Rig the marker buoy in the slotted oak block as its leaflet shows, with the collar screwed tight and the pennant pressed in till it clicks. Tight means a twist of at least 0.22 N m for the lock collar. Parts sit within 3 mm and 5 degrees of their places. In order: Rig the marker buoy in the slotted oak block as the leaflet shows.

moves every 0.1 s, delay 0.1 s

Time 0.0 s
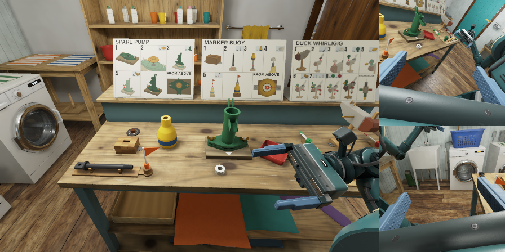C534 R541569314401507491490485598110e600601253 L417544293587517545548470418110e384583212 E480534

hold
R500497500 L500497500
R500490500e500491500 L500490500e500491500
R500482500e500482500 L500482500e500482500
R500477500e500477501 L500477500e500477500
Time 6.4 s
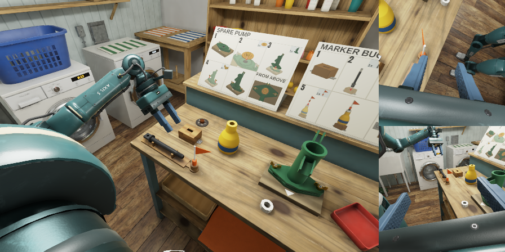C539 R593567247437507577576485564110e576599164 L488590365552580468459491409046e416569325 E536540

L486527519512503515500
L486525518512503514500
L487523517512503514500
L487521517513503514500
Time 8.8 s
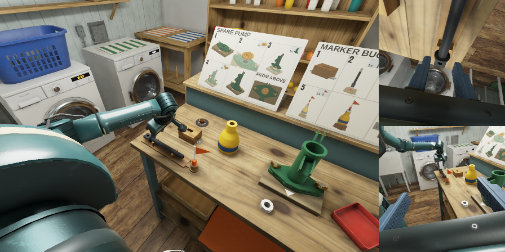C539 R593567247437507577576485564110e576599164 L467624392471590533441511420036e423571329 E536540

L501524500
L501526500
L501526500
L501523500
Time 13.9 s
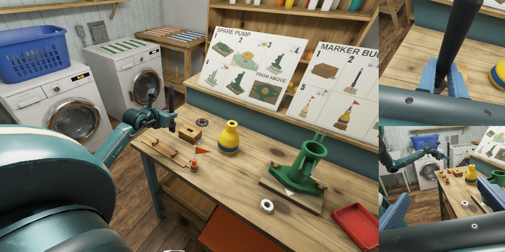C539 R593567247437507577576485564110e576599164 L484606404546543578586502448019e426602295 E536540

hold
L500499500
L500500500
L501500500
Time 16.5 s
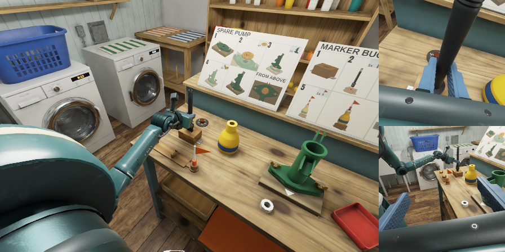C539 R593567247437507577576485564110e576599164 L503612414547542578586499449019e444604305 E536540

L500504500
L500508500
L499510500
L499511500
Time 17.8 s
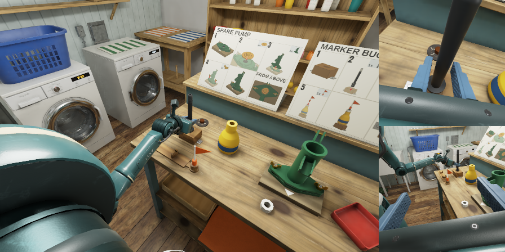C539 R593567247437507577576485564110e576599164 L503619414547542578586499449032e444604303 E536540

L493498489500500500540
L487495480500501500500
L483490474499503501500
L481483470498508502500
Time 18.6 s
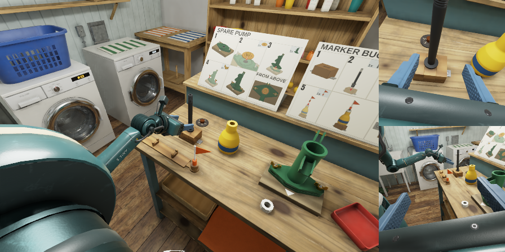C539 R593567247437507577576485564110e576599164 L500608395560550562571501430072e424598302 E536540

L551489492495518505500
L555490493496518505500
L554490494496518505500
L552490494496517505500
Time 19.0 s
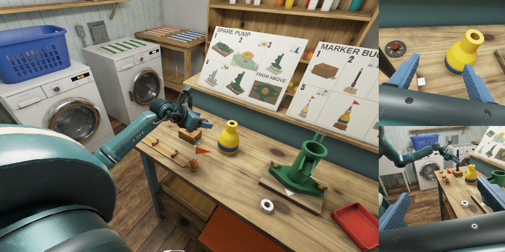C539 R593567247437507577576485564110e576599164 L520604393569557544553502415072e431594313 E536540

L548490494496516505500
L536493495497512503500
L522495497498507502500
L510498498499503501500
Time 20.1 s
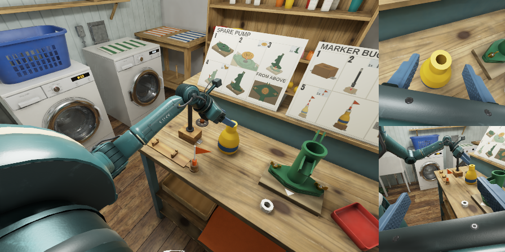C539 R593567247437507577576485564110e576599164 L539600390573564525533499406072e448588326 E536540

hold
hold
L502502501500500500489
L503505501
L506510502
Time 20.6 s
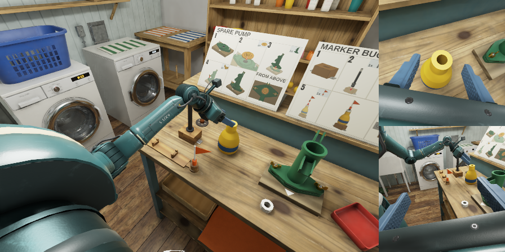C539 R593567247437507577576485564110e576599164 L540601391573564525534499406061e448588326 E536540

L509515502
L512518503
L512519504
L511518504
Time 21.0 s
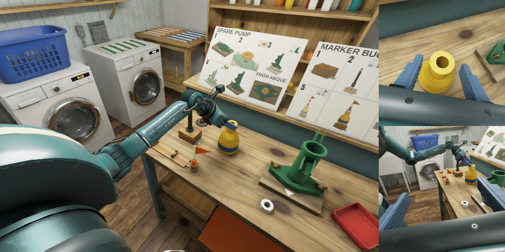C539 R593567247437507577576485564110e576599164 L544608392573564525534499406061e453589326 E536540

L510516502e513504497
L507512502
L504507501
L502503501
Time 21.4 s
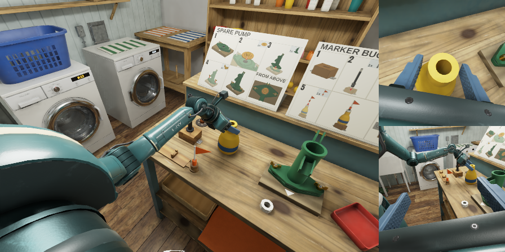C539 R593567247437507577576485564110e576599164 L547614393573564525534499406061e457590325 E536540

hold
hold
L500500500500500500460
L500500500500500500460
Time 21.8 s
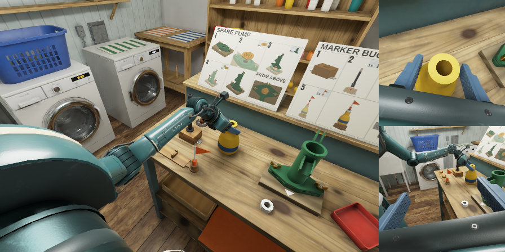C539 R593567247437507577576485564110e576599164 L547614393573564526534499406061e457590325 E536540

L500500500500500500460
L500500500500500500460
L500500500500500500490
L500500500500500500490
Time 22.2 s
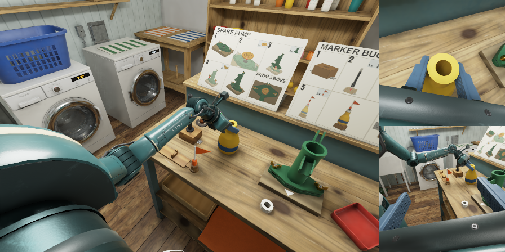C539 R593567247437507577576485564110e576599164 L547614394573564525534499406041e457590325 E536540

L500500500500500500490
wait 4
L500493500
L499484500
L498472501500499500500
L494463501500496500500
L488457502500491500500
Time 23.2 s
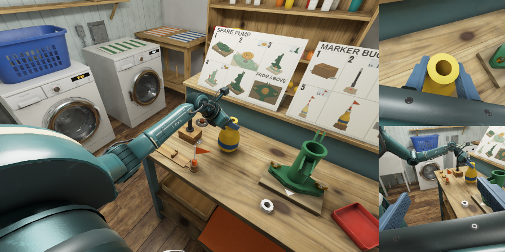C539 R593567247437507577576485564110e576599164 L547608393572564526534499406041e456589326 E536540

L482455503500487500500
L481454504500484500500e493494505
L482453505500483500500e498493506
L483453505500483500500e502489509
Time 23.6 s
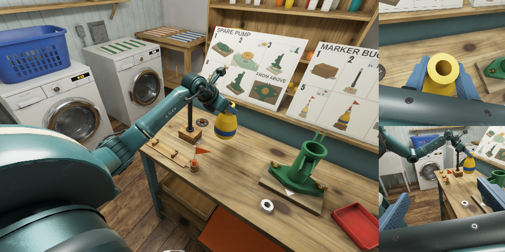C539 R593567247436507577576485564110e576599164 L540589394566564538550499414041e452585329 E536540

L483453505500483500500e504486511
L483453505500482500500e507484512
L483453505500482500500e510482513
L484454505500483500500
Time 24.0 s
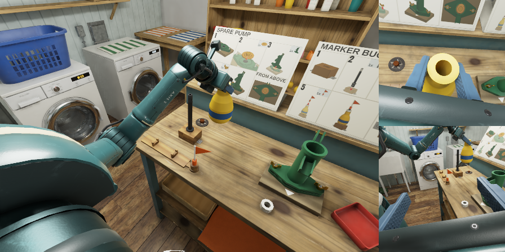C539 R593567247437507577576485564110e576599164 L533569396554565554571499429041e454580333 E536540

L486459504500485500500e506476514
L489470503501489500500e498476512
L492481502501493500500e493481509
L497492501e495490504
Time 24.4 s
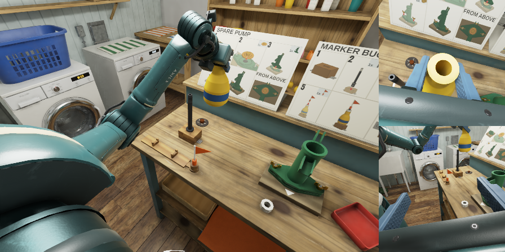C539 R593567247437507577576485564110e576599164 L526552398541565564584500446041e456570339 E536540

hold
L501500500
hold
hold
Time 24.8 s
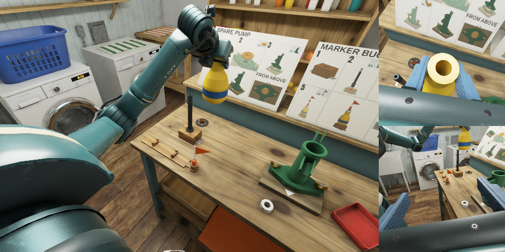C539 R593567247437507577576485564110e576599164 L526550398540564565586500448041e455567340 E536540

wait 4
L494498504
L486496509
L477495515
L472497520
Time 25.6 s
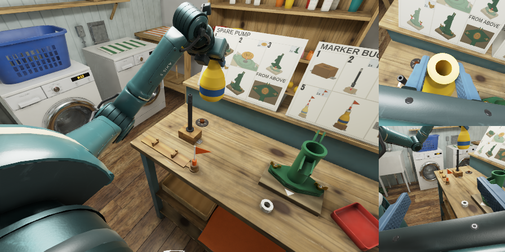C539 R593567247437507577576485564110e576599164 L520549402540564565586499448041e451566340 E536540

L470501521
L472505520
L475507517
L478507515
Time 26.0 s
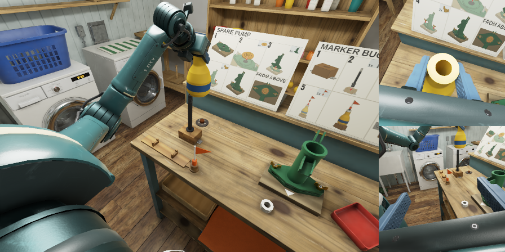C539 R593567247437507577576485564110e576599164 L509550410540564565586499448041e443566339 E536540

L484507511
L490507507
L495507503
L498506501e500505498
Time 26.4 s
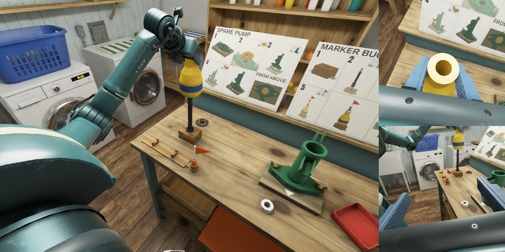C539 R593567247437507577576485564110e576599164 L504553413540564565586499448041e439566338 E536540

L500506500
L500506500
L500505500
L500505499
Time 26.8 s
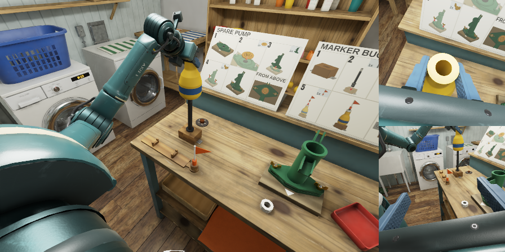C539 R593567247437507577576485564110e576599164 L503555414540564566586499448041e440568337 E536540

L500503499
hold
hold
L500505500
L500512500
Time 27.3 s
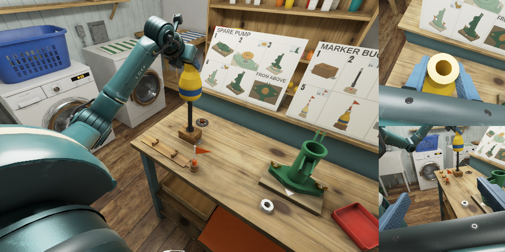C539 R593567247437507577576485564110e576599164 L504557413540564566586499448041e439569337 E536540

L500523500
L500532500
L500540500
L500543500
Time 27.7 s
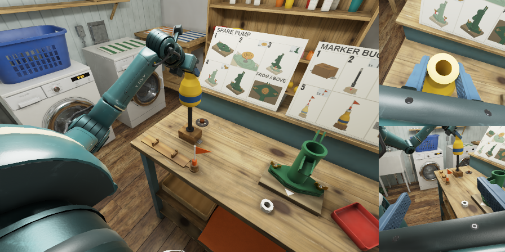C539 R593567247437507577576485564110e576599164 L504568414540564566586499448041e436574333 E536540

L500544499499500500500e495519486
L500543500
L500542500
L500539500
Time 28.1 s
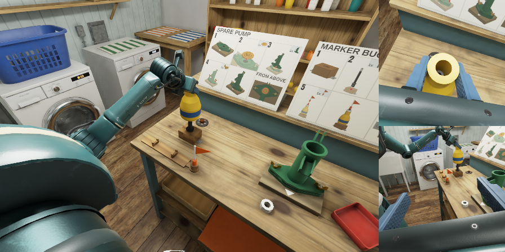C539 R593567247437507577576485564110e576599164 L504587414540564565586499449041e434582327 E536540

L500531499
L500521499
L500513500
L500508500500500500514
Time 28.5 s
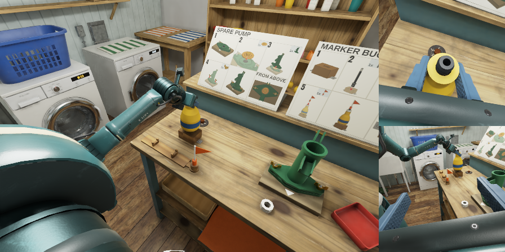C539 R593567247437507577576485564110e576599164 L504599414540565565586499449041e433585324 E536540

hold
hold
hold
hold
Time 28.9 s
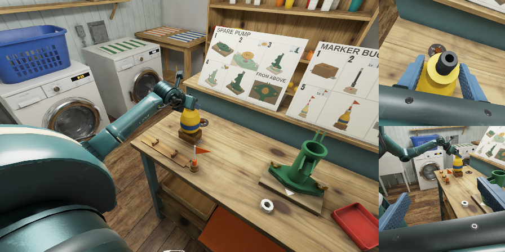C539 R593567247437507577576485564110e576599164 L504600414540564565586499449055e433585324 E536540

hold
L498497496
L495494491
L489489485
L483485479499500500505
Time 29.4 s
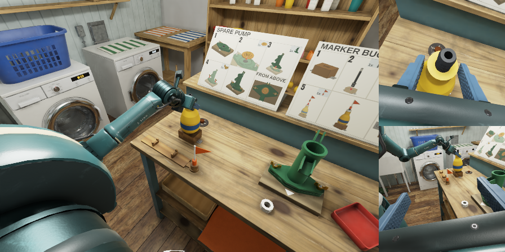C539 R593567247437507577576485564110e576599164 L502598411540564565586499449055e430585322 E536540

L476482475497500501500
L469481473496500503500
L464481472494500504500e467482489
L463483472492500505500
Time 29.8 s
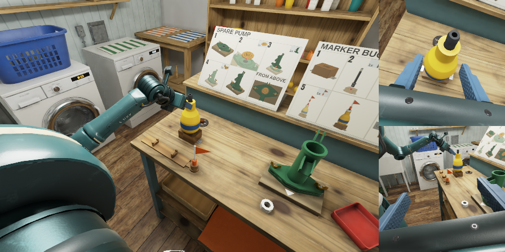C539 R593567247436507577576485564110e576599164 L493591402539567563586499449060e419581319 E536540

L471489472492500505500
L484495472492500505500
L501503472491500505500
L516510472491499505500
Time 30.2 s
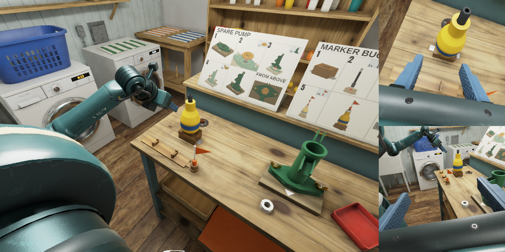C539 R593567247436507577576485564110e576599164 L482587388533577554586499449060e409573316 E536540

L529517471492499505500
L537521471492500505500
L540522471492500504500
L541522471492500504500
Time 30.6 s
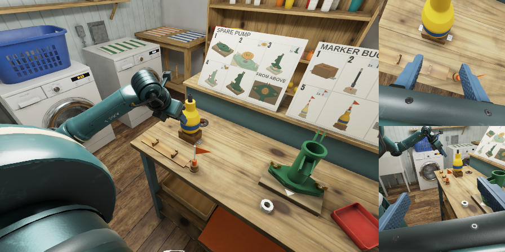C539 R593567247437507577576485564110e576599164 L492593377527585546586500449060e416576320 E536540

L541522471492500504500
L542522471492500504500
L542522470492500505500e538505513
L542522470493500505500e533494518
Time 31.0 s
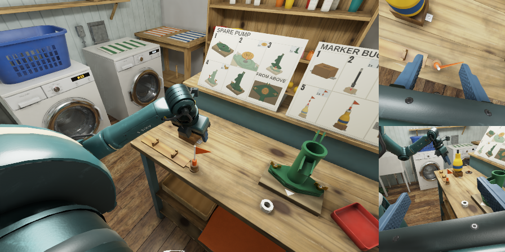C539 R593567247437507577576485564110e576599164 L512604363521592534586499450060e437584326 E536540

L541522471493500504500e534495515
L541522471492500504500e538498510
L541522471491500504500e541498507
L541522471492500504500e542499504
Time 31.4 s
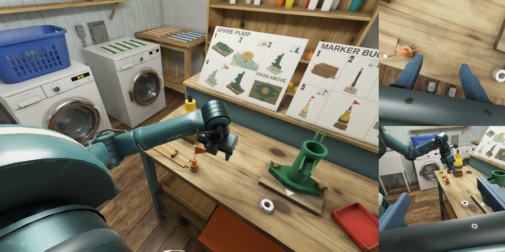C539 R593567247437507577576485564110e576599164 L528612352514596525587500450060e449583331 E536540

L541522470492500504500
L541521470492500504500e544502495
L541521470492500504500e544498494
L540521472493500504500
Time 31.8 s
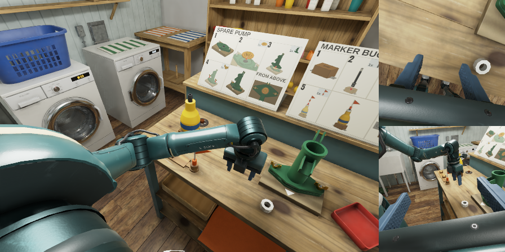C539 R593567247437507577576485564110e576599164 L546622340508599513587500451060e468583331 E536540

L539520472493500504500
L537518473493500503500
L528514480495500502500
L516509488497500502500
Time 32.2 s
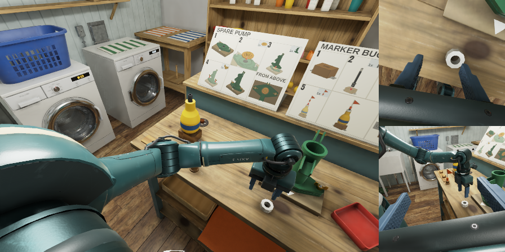C539 R593567247437507577576485564110e576599164 L564631327501600501587500451060e490583323 E536540

L507504495
L503501498
hold
hold
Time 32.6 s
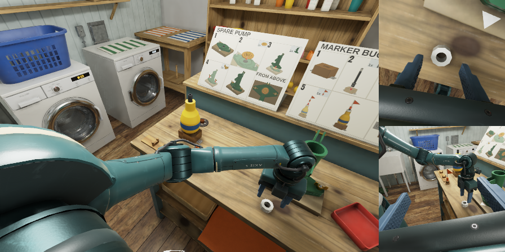C539 R593567247437507577576485564110e576599164 L567633325500600499587500451060e493582322 E536540

L499502500500500500494
L499506500
L499512500
L500517500
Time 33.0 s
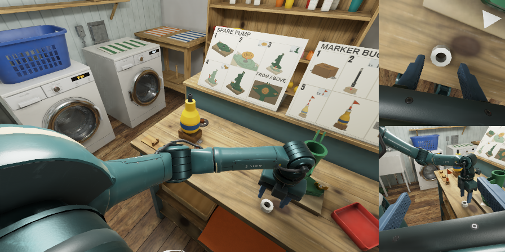C539 R593567247437507577576485564110e576599164 L567634325500600499587500451054e492583322 E536540

L500519500499500499500
L499519500
L499514500500500500500
L500508500
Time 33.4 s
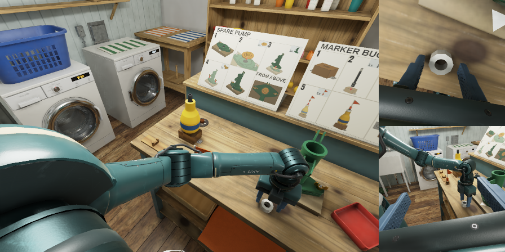C539 R593567247437507577576485564110e576599164 L567642325500600498587499451054e492585320 E536540

L500504500
hold
hold
L500500500500500500460
L500500500500500500460
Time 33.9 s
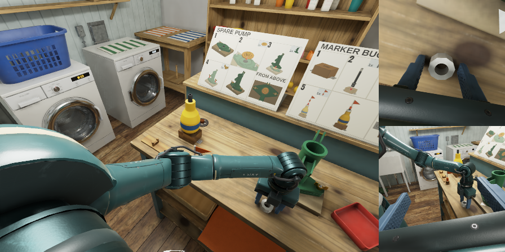C539 R593567247437507577576485564110e576599164 L567644325500600499587499451054e492585319 E536540

L500500500500500500460
L500500500500500500460
L500500500500500500490
L500500500500500500490
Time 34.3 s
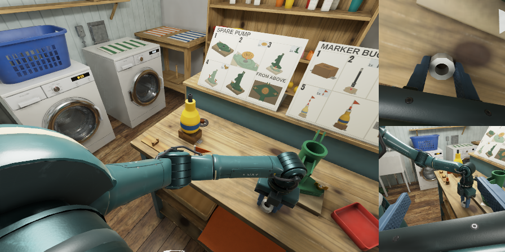C539 R593567247437507577576485564110e576599164 L567644325500600499587499451039e492585319 E536540

L500500500500500500490
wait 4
L500492500
L499483501
L496472505500502500500
L493467510500504500500
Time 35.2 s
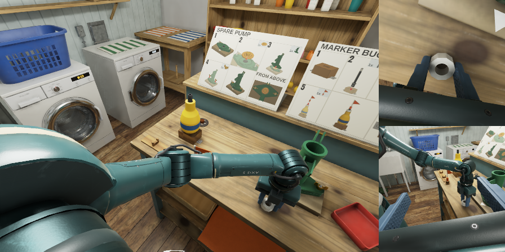C539 R593567247437507577576485564110e576599164 L566639325500600499587499451039e491584322 E536540

L485468521500508500500
L477472531500512500500
L472474537499515501500e476488520
L471475538499516501500
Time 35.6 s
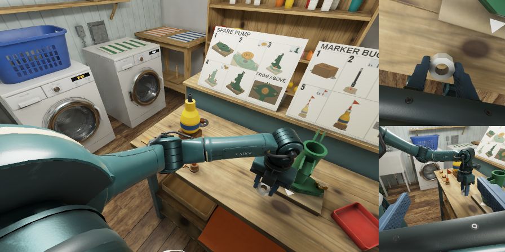C539 R593567247436507577576485564110e576599164 L560627333501600499581499441039e485579328 E536540

L472476537500515500500
L472475538500515500500
L472476537500515500500
L472475538500515500500
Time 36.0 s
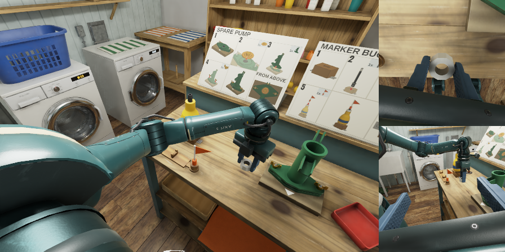C539 R593567247437507577576485564110e576599164 L546615351501600498563498422039e472571337 E536540

L471475538500515500500
L471476538500515501500
L472476538500515501500
L472475538500515500500
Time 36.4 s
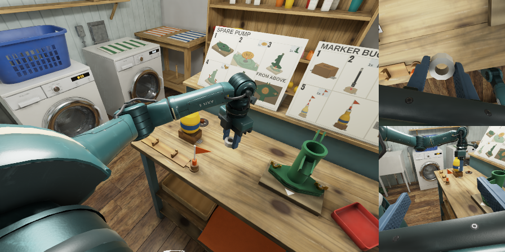C539 R593567247437507577576485564110e576599164 L534604367501600498544498410039e464563342 E536540

L472475538500515500500
L472475537500515500500
L472475537500515500500
L471476538501515500500
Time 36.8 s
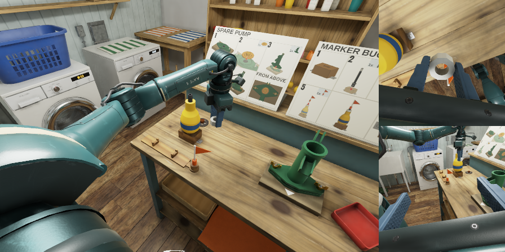C539 R593567247437507577576485564110e576599164 L522593383501600498523498403039e460554345 E536540

L472476538501515500500
L472476538500515500500
L472475537500515500500
L472476537501515501500
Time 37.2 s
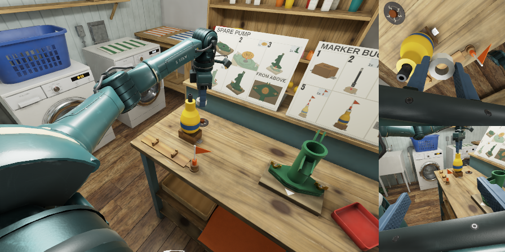C539 R593567247437507577576485564110e576599164 L509583399502600498501498400039e460544346 E536540

L473479535501515501500
L474486530501515500500
L478503516501513500500
L483517504501511501500
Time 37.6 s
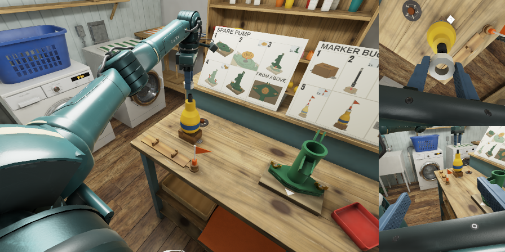C539 R593567247437507577576485564110e576599164 L499576412502600498482499402039e466536347 E536540

L490516499
L498506499500502500500
hold
L501500500
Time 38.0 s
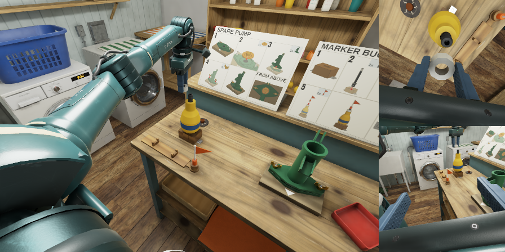C539 R593567247437507577576485564110e576599164 L495581413501600499472500404039e462539347 E536540

hold
hold
L502500499
L505500498
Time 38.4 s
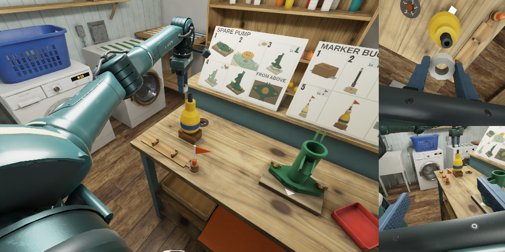C539 R593567247437507577576485564110e576599164 L495581413501600499472500404039e462539347 E536540

L508500497
L511501496
L512501496
L511502496500500499500
